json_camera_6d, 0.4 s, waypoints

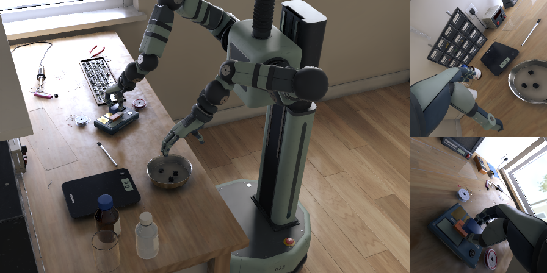R -328 -107 1925, -2 80 60, -82 -36 44, 22, tips 12 22 104, 20 56 105, 5 57 105, -8 36 47. L -65 31 1551, -2 79 61, 92 -22 32, 81, tips 12 20 98, 18 -100 98, 3 -100 100, -10 -100 96. Camera 1166, 3 -80 -60
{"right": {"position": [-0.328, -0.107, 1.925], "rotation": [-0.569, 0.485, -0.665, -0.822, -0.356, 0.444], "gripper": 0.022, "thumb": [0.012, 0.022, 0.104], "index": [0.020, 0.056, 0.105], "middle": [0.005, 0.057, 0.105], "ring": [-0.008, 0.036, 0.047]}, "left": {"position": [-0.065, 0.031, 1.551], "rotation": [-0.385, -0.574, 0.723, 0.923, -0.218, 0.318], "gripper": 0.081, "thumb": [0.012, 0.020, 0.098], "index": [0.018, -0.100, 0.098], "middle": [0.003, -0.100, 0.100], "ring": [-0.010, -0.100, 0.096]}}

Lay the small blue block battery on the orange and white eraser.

{"right": {"position": [-0.328, -0.100, 1.931], "rotation": [-0.570, 0.485, -0.663, -0.821, -0.357, 0.445], "gripper": 0.007, "thumb": [0.013, 0.033, 0.102], "index": [0.019, 0.050, 0.104], "middle": [0.005, 0.051, 0.103], "ring": [-0.008, 0.036, 0.047]}, "left": {"position": [-0.065, 0.031, 1.551], "rotation": [-0.385, -0.574, 0.723, 0.923, -0.218, 0.318], "gripper": 0.081, "thumb": [0.013, 0.021, 0.098], "index": [0.018, -0.099, 0.098], "middle": [0.003, -0.099, 0.100], "ring": [-0.011, -0.100, 0.096]}}
